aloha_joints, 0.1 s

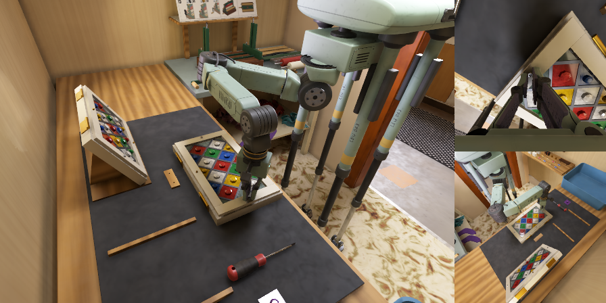R joints 38 99 -85 126 -80 88 47, 573 171 67, 0 0 -100, 66 -75 0, 7. Torso joints 617. Base. Camera 887 592 622, -38 -69 -61, -89 46 3
[0.656, 1.730, -1.487, 2.194, -1.392, 1.544, 0.824, 0.06, 0.617, 0.000, 0.000, 0.000]

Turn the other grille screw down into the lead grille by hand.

[0.655, 1.770, -1.507, 2.195, -1.372, 1.503, 1.341, 0.00, 0.617, 0.000, 0.000, 0.000]
